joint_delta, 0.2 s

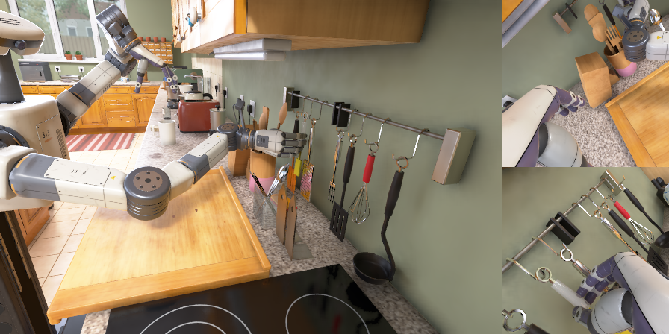R joints 75 12 -64 64 -21 -77 160, 835 -152 225, 99 10 -6, 11 -99 9, 9, tips 15 36 124, 21 61 125, 4 59 126, -13 54 122, -27 57 109. L joints 132 37 -79 111 -81 102 -104, 420 100 338, 0 0 -100, -100 0 0, 96, tips 15 12 123, 21 -106 124, 4 -106 125, -13 -107 122, -28 -104 102. Torso joints 637. Base. Camera 466 -865 439, 27 89 -37, 96 -28 3

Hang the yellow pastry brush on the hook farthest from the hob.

R498493499481495512508491t501517495i499490496m500491496r500499500l500500500 B500500500
